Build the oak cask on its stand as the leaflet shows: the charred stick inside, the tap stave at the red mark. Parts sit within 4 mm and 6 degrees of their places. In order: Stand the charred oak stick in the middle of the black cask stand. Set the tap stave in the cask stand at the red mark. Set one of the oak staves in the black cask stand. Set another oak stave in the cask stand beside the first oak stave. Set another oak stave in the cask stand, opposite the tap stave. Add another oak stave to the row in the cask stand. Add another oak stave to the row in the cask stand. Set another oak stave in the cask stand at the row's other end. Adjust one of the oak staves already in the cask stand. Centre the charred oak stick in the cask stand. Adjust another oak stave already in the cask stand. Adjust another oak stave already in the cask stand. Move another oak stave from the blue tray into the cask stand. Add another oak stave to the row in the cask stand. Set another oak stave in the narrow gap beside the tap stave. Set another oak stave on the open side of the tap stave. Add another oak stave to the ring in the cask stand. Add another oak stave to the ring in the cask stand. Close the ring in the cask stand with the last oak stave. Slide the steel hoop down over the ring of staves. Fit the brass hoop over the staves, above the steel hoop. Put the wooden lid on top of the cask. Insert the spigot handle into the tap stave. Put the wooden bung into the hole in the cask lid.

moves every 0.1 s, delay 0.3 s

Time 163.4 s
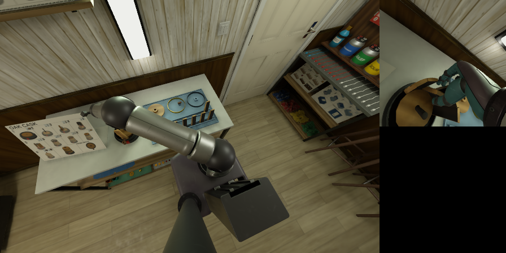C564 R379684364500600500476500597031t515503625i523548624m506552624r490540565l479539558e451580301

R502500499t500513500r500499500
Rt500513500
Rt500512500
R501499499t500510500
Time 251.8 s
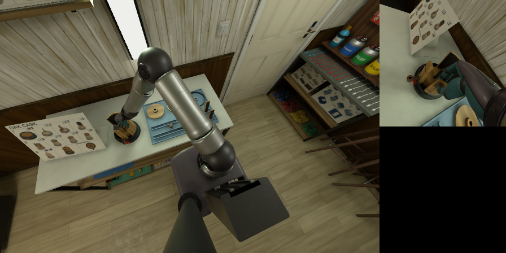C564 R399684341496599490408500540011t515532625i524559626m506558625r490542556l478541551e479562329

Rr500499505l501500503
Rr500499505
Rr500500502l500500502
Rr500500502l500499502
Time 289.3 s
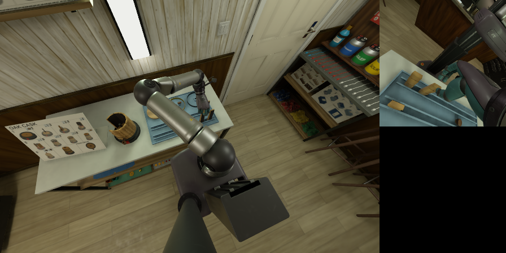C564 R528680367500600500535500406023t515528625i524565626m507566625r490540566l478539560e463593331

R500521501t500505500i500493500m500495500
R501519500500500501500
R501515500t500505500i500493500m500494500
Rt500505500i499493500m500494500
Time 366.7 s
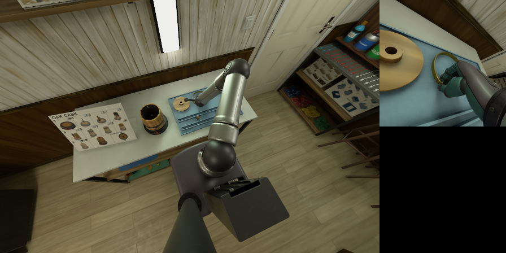C564 R520721410501600504509496599000t515540624i520554625m504551625r487550622l473551610e553591357

R498485499512500497500e391476506
R499482502511500497500e411484499
R500479501510500497500e446490496
R499470498509499498500e476483493
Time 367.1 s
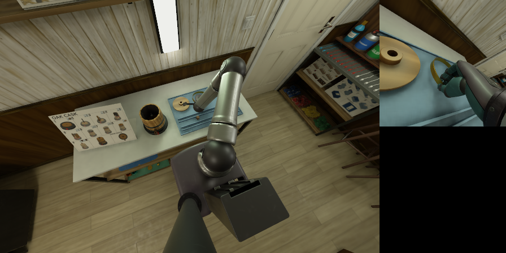C564 R520715409506597523509477597000t515541624i520555625m504551625r488551622l473550609e543588359

R494462493507499498500t500515494i500488495e498474491
R480460483504498499500e512470489
R466463474502498499500e521473490
R457466467501497500500e520479491
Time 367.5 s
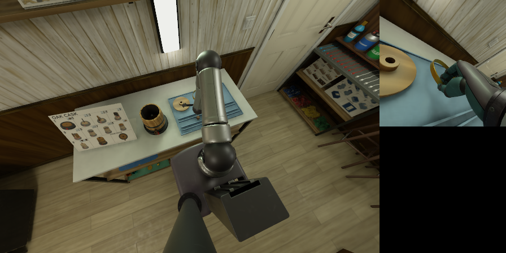C564 R520709409509594534507465594000t516541624i520556626m504551625r488551622l473550609e521583358

R453467466501497500500e506480491
R452468465500497500500e488478488
R452468465500497500500
R452468464500497500500t499515494r501495497
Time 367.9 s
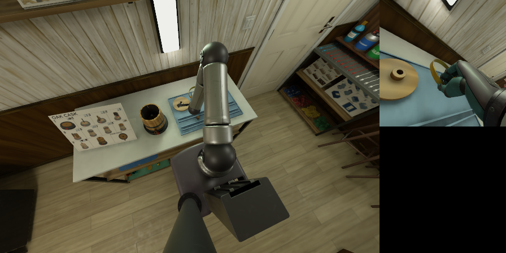C564 R511696403509592538505462592000t516541624i521556625m504551625r488551622l473550609e526573355

R453468464501497500500
R453469464501497500500
R453469465500496500500
R453469465
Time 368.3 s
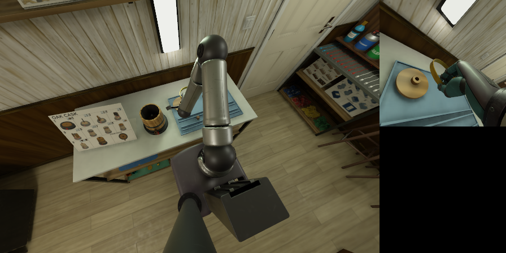C564 R494685391507592538502462593000t516541624i521556625m504551625r488551622l473550609e521565350

R453468465500497500500
R453469464500497500500
R453470464501497500500t498514495m500498499r500496498
R452474463500496500500
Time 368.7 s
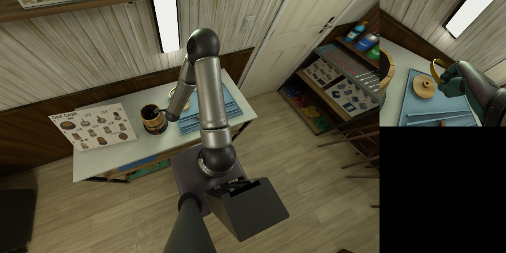C564 R478675379506592538498462592000t516541624i521556625m504551625r488551622l473550609e513557344

R450479463
R449488462500496500500
R449496461
R450504462501497500500e460520496
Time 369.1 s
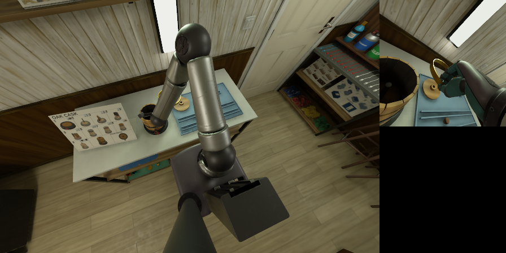C564 R462665368504592538495462592000t515541624i521556625m504552625r487551622l473550609e505551336

R454509465501497500500
R463516472501497500500
R474520479
R485520487r501494497
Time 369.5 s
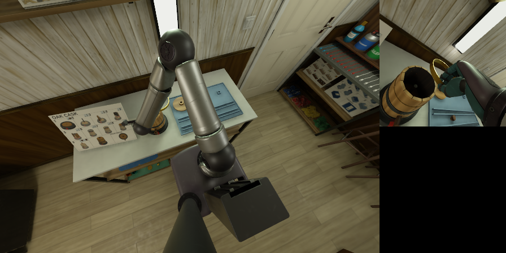C564 R444663355503592538492462592000t515541624i521556625m504552625r487552622l473550609e493554333

R494517493500499500500
R499510497
R501504499
hold
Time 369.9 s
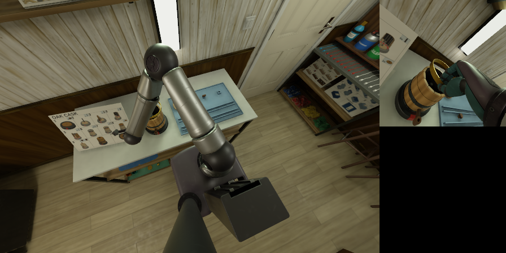C564 R433669347502592539489461592000t515541624i521556625m504552625r487552622l473550609e482562332

hold
hold
hold
hold
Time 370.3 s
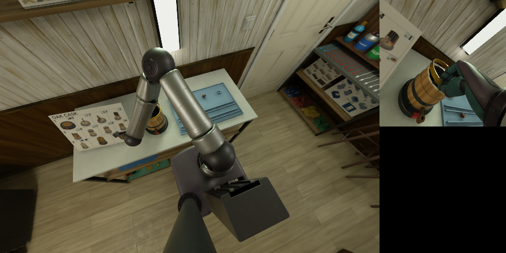C564 R433672346502592539489462592000t515541624i521556625m504552625r487551622l473550609e481564332

hold
Rt497514495i499487495
hold
R502498500
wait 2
R502499499
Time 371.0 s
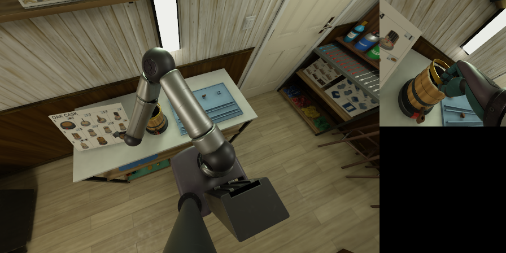C564 R433672347502592538489462592000t515541624i520556626m504552625r487551622l473550609e481564332

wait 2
R500502502500500499500
R498504504499500498500
R498506504498500498500
R499506502
R501505501
R501504500
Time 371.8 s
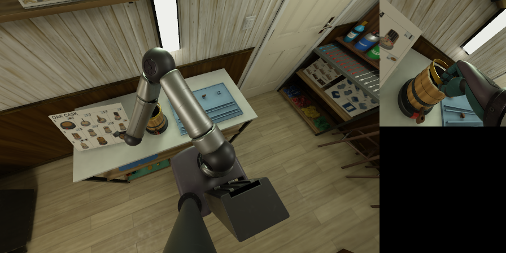C564 R432672347503592538488463592000t515541624i520556626m504552625r487551622l473550609e481565333

R501503498
R501503497
R501502496
R501502496
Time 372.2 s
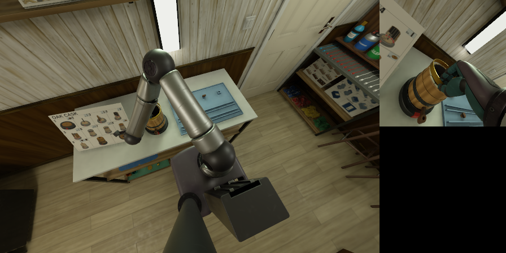C564 R432675348504593536488464593000t515541624i520556626m504552625r487551622l473550609e480566333

R501502497
R501503497502500500500t497513495m500499500
R501503498
R501504498503500500500
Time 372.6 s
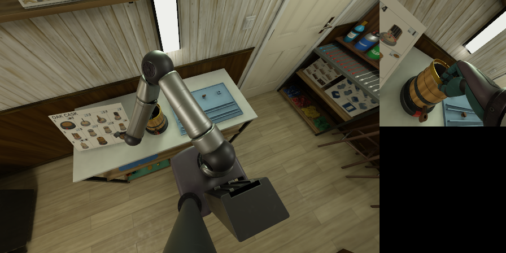C564 R432676347504593536488464593000t515541624i520556626m504552625r487551622l473550609e479567333

R501503499503500499500
R501503499504500499500
R502503500
hold
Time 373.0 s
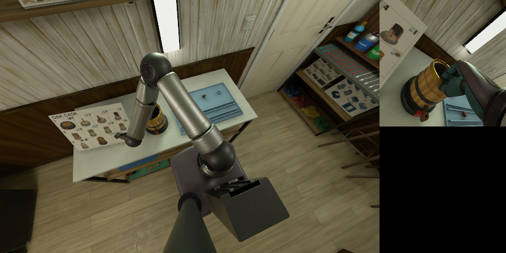C564 R432677347504592538488463592000t514541624i520556626m504552626r487551622l473550609e477569333

R502503501501500500500
hold
hold
hold
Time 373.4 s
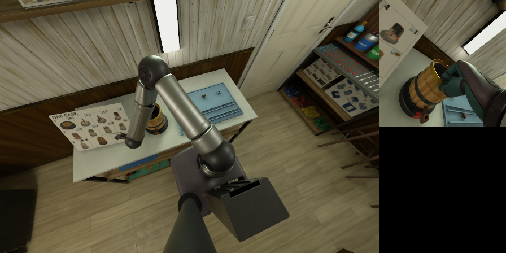C564 R432678347505591541488460591000t514541624i520556626m504552625r487551622l473550609e475570332

hold
Rt498507498i500493498m500499500r501497499
Rt500501500i500499500m500499500r500499500
Rt500498500i500502500m500502500r500502500l500502500
Rt500496499i500504499m500504500r500505500l500505500
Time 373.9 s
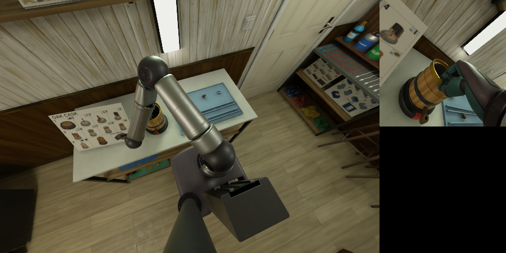C564 R431678347505591542488459590000t514541624i520556626m504552625r487551622l473550609e475570332

Rt500494499i500505499m500509500r499513501l499514501
Rt500494499i500505499m500510500r501510499l499511500
Rt500496501i501502500m500509501r501505499l500507500
Rm500504501l500503500
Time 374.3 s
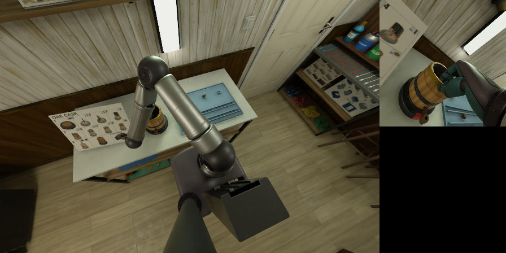C564 R432678347505591542488459590004t515537624i520559626m504554625r487554622l473552609e475570332

R502496499m500499501
R502492499i500499500
R501487499m500498500e507492501
R501483499
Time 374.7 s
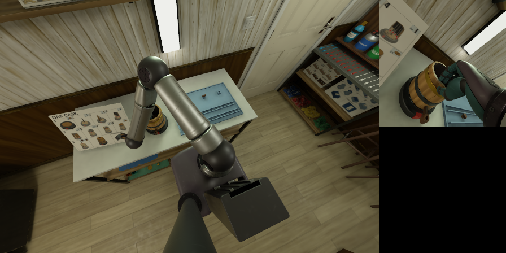C564 R432679347505591541488459591017t515532624i521562625m504564625r487563622l473562609e475571332

R501482500
R502485500
R501489500
hold
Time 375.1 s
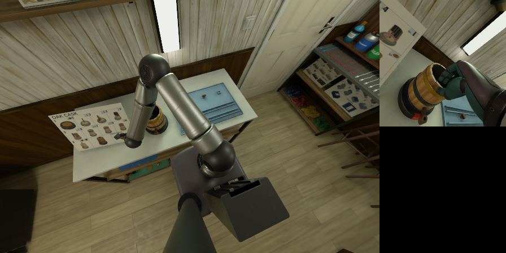C564 R432675347505591541488459591015t515532625i521562625m504562626r487562622l472564609e477568332

R501497499
hold
hold
hold
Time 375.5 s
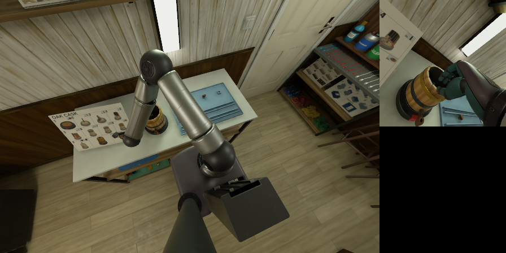C564 R432671347505591541488459591015t515532625i521562625m504562626r487562622l472564609e479565332

Rt500499500i500502501
Rt500490502i501513503m500507501r500495497l500499500
Rt500474502i502529503m501521503r502482484l504489494
Rt500463499i502535499m502534501r502477465l507478478
Rt501465497i502531496m502536499r502483454l507476461
Rm502526497r500495462l503488460
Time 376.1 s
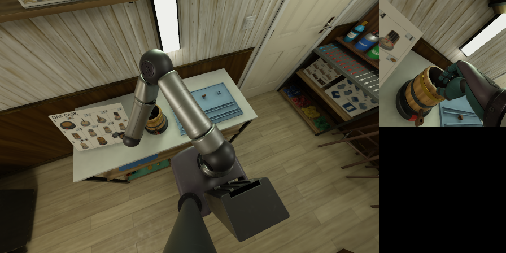C564 R432671347505591541488459591025t515527626i521569627m504565626r488560620l472563609e479565332

Rr500503482l500498475
Rr500500495l500501487
Rt500499500r501500498
hold
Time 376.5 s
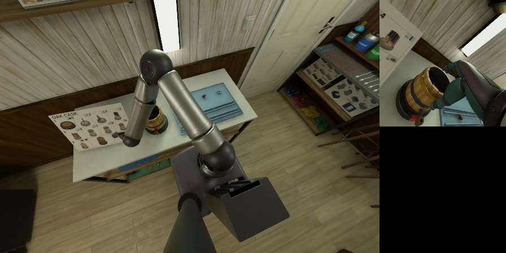C564 R432671347505591541488459591096t515490623i524604625m506604626r490539570l479538568e479565332

R502499501t500513502i500493501m500493500r500501497
R505496508499498500500i500488501m500488500
R509493517498495500500t500513501i500489501m500488500
R515488531496492500500t499510500i500494499m500488500
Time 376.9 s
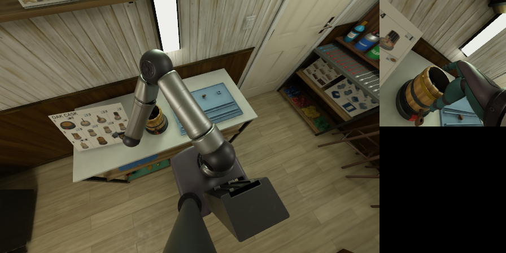C564 R432671347505591541488459591096t515488623i524605625m507607625r490540567l479539560e479565332

R520485542494489501500t499509500i500493499m500488500
R526485551493486501500t500511500i500491500m500488500
R531489555492483500500t500503500i500490500m500490500
R536497556492481500500t500502500i500497500m500495500
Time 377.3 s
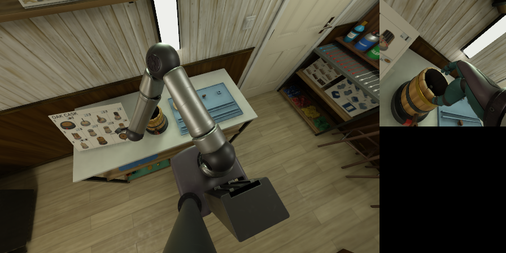C564 R434669354503592539482462591072t515504625i524592626m507591625r490540566l479539560e484561333

R540505554491480499500t500502500i500497500m500497500
R544516549491479499500i500497500
R546523545491479498500
R548529542491479497500t500500499i500500499m500499500e568524527
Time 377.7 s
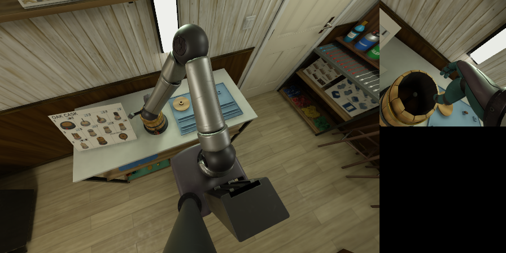C564 R444666372496595530465470589056t515511625i524583626m506580626r490540566l479539560e504552337

R548531540491479497500t500506499i500498499m500496499r500500499l500500499e574535528
R548532540491480497500t500500499i500499500m500499500r500500501e575543525
R547532540492480497500t500501500m500501500r500500501e564544520
R546532540492479496500r500500501e546539515
